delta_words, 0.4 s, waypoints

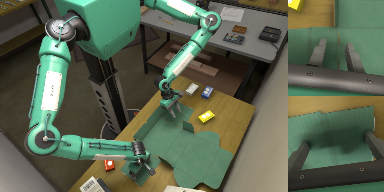R -88 968 338, 1 100 0, -61 0 -80, 108. L 116 869 609, 35 89 -29, -71 6 -70, 37. Base. Camera 1843, -6 76 65, 100 8 0

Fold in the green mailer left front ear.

R left 1 down 10 tipaway 0 open 1 L left 27 up 13 away 45 tipaway 12 cw 27 tipright 5 B500500500
